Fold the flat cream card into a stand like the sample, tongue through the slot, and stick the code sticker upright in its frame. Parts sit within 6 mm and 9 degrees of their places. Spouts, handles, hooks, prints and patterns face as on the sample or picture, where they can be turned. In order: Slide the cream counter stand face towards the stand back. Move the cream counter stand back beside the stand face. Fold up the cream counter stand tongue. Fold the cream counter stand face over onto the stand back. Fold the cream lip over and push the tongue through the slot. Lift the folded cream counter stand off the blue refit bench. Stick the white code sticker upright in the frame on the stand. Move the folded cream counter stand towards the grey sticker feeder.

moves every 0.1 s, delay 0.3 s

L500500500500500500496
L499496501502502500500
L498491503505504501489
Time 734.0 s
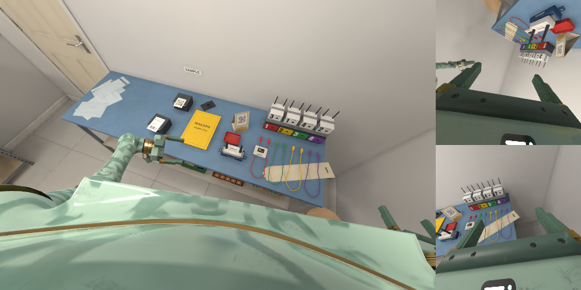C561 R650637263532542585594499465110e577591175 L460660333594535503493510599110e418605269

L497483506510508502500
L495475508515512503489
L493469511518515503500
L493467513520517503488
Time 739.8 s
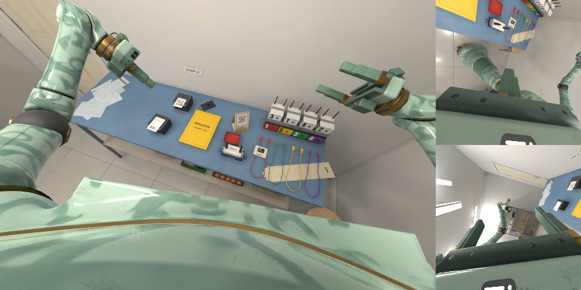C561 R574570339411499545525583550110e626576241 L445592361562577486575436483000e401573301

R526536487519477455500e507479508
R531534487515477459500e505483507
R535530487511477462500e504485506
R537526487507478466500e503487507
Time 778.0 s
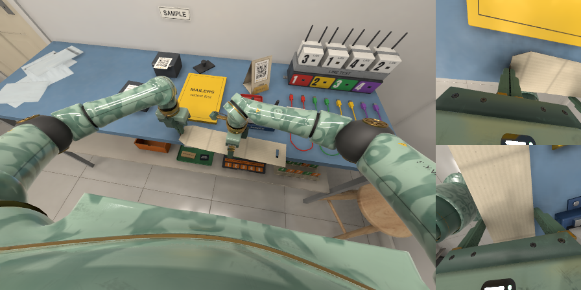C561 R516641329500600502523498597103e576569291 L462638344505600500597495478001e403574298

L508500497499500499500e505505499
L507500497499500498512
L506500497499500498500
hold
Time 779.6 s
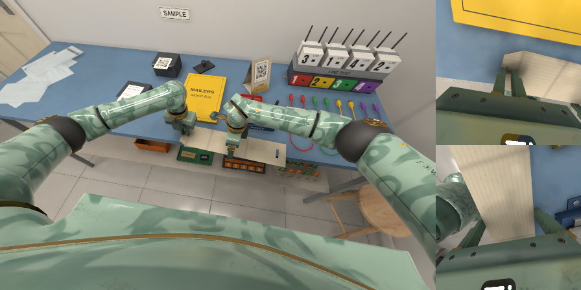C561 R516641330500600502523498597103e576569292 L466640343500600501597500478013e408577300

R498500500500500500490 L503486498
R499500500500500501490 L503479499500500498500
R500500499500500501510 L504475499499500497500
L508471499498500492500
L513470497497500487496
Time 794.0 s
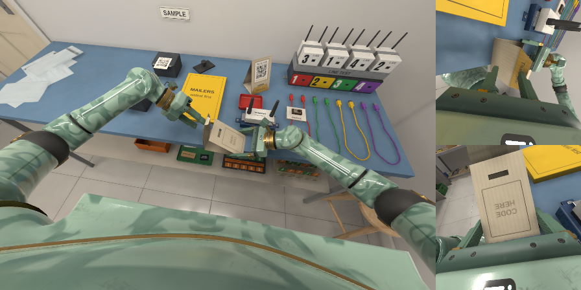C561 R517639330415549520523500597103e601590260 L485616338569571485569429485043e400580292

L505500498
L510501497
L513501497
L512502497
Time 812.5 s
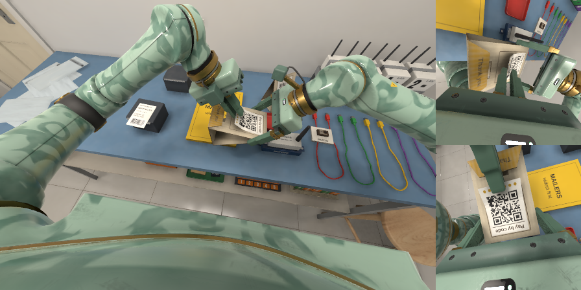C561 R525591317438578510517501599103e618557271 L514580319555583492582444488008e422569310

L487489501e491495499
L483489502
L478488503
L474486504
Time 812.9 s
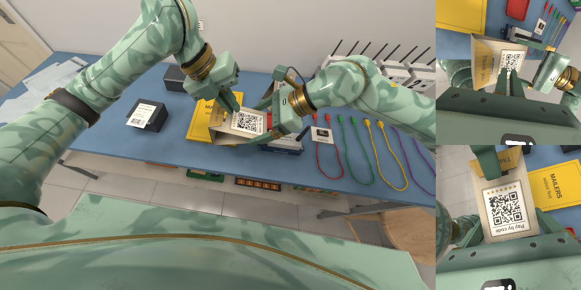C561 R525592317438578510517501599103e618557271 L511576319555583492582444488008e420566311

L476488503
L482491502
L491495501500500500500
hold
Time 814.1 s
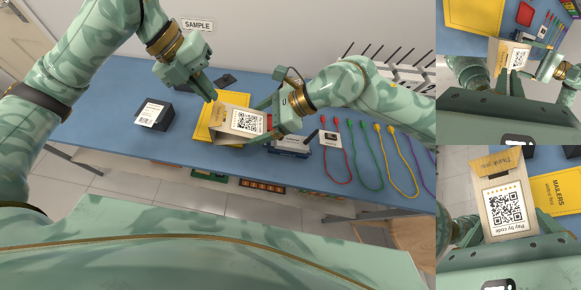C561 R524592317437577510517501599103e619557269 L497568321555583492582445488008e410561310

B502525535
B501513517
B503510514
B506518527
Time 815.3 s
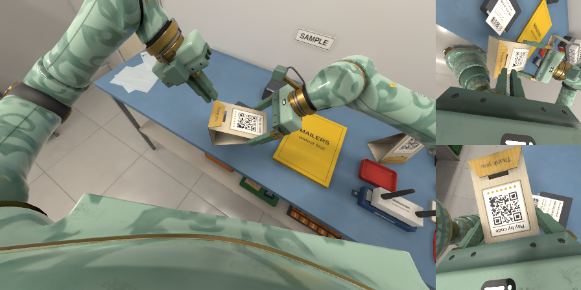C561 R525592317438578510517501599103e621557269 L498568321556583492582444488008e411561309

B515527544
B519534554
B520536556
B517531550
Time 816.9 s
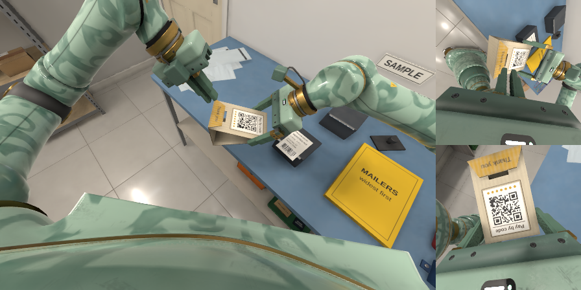C561 R525592317438578510517501599103e618557271 L498568321555583492582444488008e408561309

R504505505510487485500 L454509505500486497512e456506465
R505505506511485482500 L446510506500484497500e449504455
R505506507512483481500 L442510507500483497512e447496447
R506507509512483481500 L441511508500482497500e448486441
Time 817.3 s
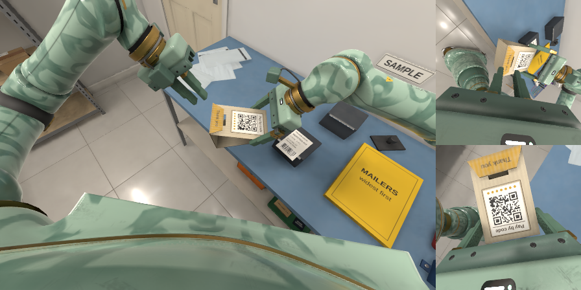C561 R525593318446584510505492600103e617554274 L488570323557582498582443497034e400561304

R507507510512484482500 L442511507500482497510e454475439
R507506510510486484500 L452509505500485498500e463463448
R506505509508488487500 L462507503500488499500e472445459
R505505509507490488500 L469507503500491499504e480418468
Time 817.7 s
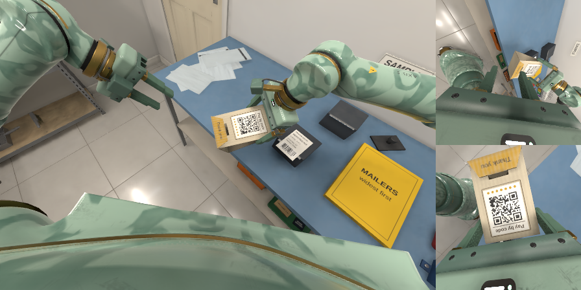C561 R528596322467593515477477595103e612546281 L463575326560579514577438517056e379560282

R505506511509488487500 L473505503500492499500e492414476
R507507514511485484500 L476503504501492499500
R508508517512484482500 L482501503501494499500
R507509518512484481500
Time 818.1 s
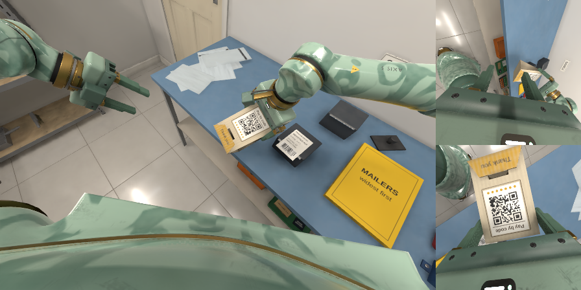C561 R530598326482596522456472586103e607540286 L448578327559577523572437528060e366536263

R507509519512483481500 L498500500
R508509520512483481500
R508510521512483481500
R507510521512483481500
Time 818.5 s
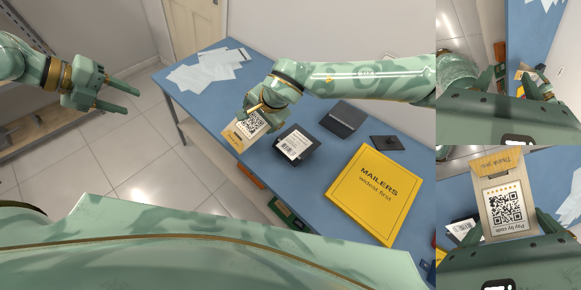C561 R533602333500593536431474567103e601535290 L442579329558577528569436533060e366519259

R507510522512484482500
R507509521512485483500
R505507517510487486500
R503505512507490490500e486494505
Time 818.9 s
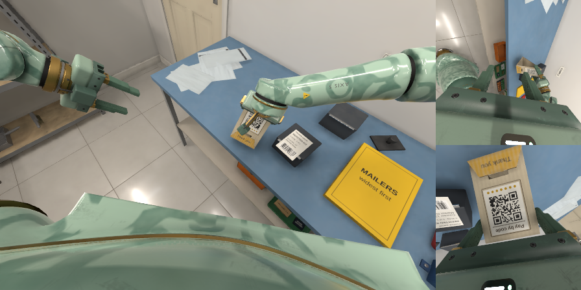C561 R536607342513583554411486543103e594531294 L442579329558577528569436533060e366519259

R502503507504495495500e491492503
hold
R500499500500500500500
hold
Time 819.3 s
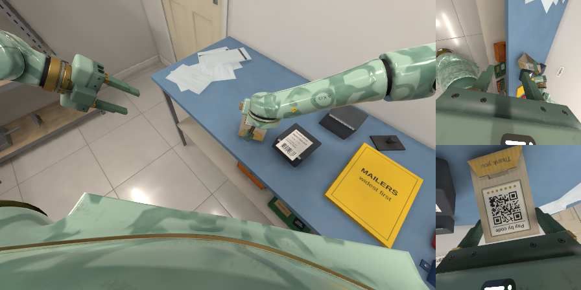C561 R538610349517573566404499526103e587530297 L442579329558577528569436533060e366519259

hold
R500501499
R500503499
R500505499e497500501
R500505499e494499502
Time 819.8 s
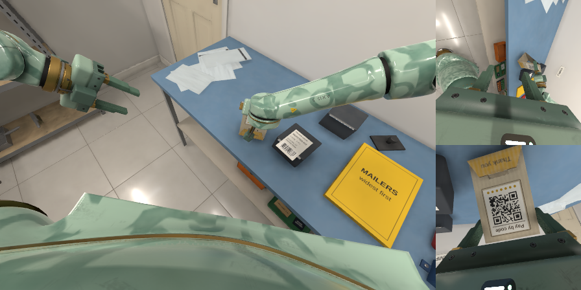C561 R538610350517572567403499526103e586529297 L442579329558577528569436533060e366519259

R500504500
R500504500
R501504500
R501504499e496499501
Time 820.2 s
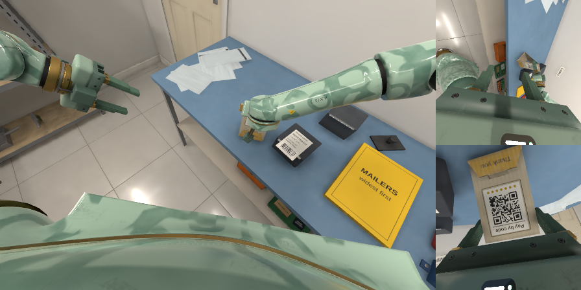C561 R538612349517572567403499526103e585529297 L442579329558577528569436533060e366520259

R500504499
R500505499
R500499500
hold
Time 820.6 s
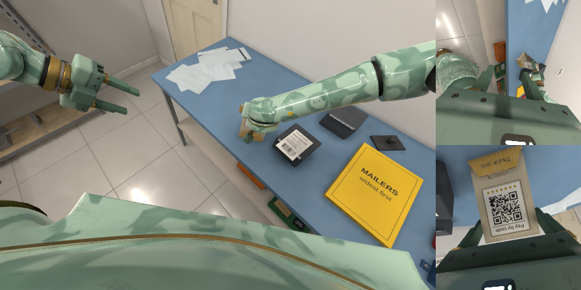C561 R538614349517572567404499526103e584529298 L442579329558577528569436533060e366519259

hold
hold
hold
hold
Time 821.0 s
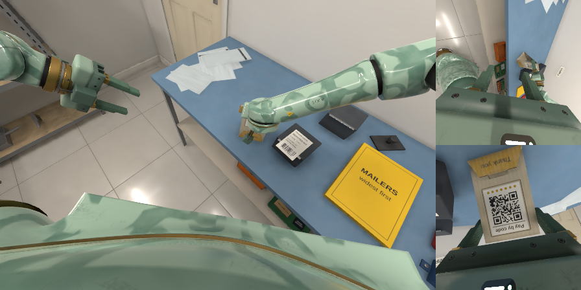C561 R538614349517572567403499526103e584529298 L442579329558577528569436533060e366520258

R500500500500500500507
hold
R500500499
hold
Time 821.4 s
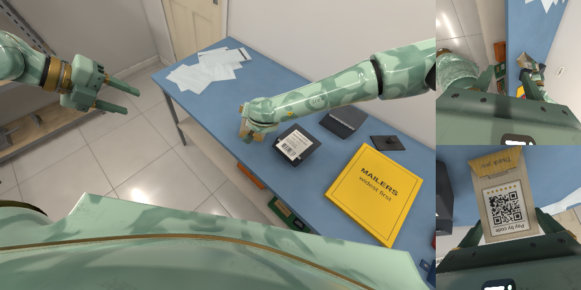C561 R538614349517572567404499526110e584529298 L442579329558577528569436533060e366520259

R499497497
R498490494
R497483490
R497478487
R498476486
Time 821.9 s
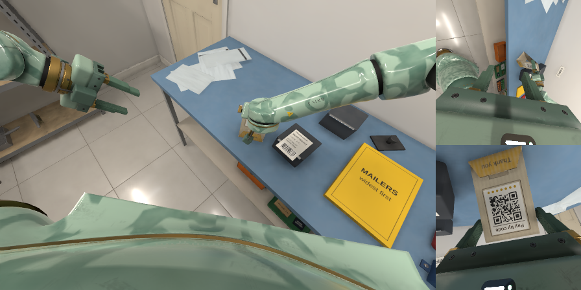C561 R538613349517572567403499526110e584529298 L442579329558577528569436533060e366520258

R499476486
R506477488
R516478490
R528479491
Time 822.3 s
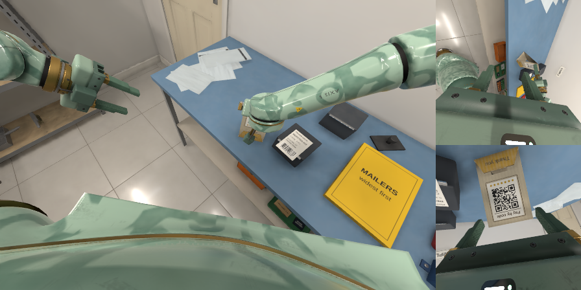C561 R537604343517572567403499526110e585522297 L442579329558577528569436533060e366520259

R536479492
R540479493
R540480493
R534483494
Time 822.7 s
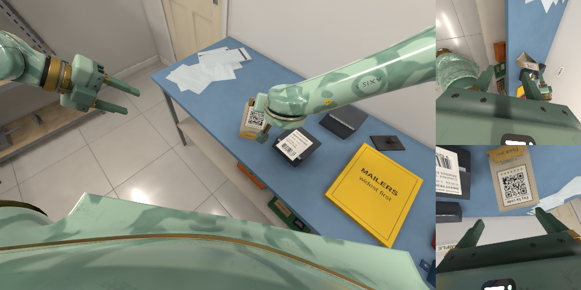C561 R547593339517572567403499526110e596512289 L442579329558577528569436533060e366520259

R525487495
R515492497
R507496499
hold
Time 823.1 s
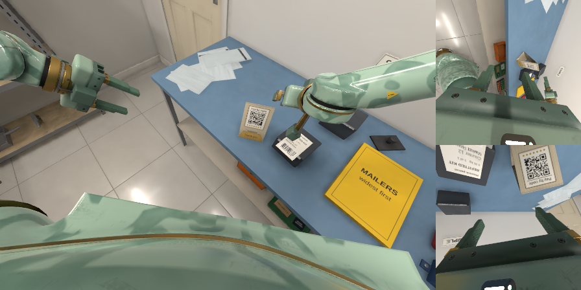C561 R560587337517572567403499526110e607508280 L442579329558577528569436533060e366520259

hold
hold
hold
hold
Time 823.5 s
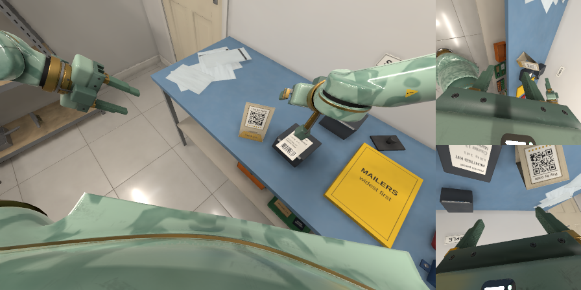C561 R563586336517572567403499526110e611507277 L442579329558577528569436533060e366520259

hold
hold
hold
hold
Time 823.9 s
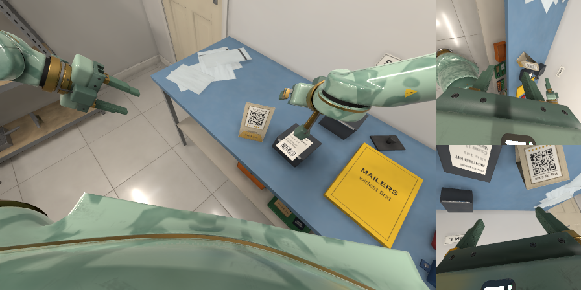C561 R563586337517572567403499526110e611507277 L442579329558577528569436533060e366520259

hold
hold
hold
hold
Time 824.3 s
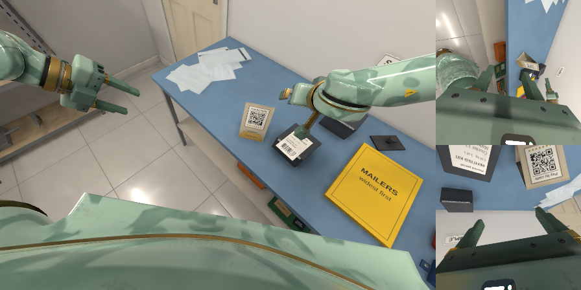C561 R563586337517572567403499526110e611507277 L442579329558577528569436533060e366520259

done
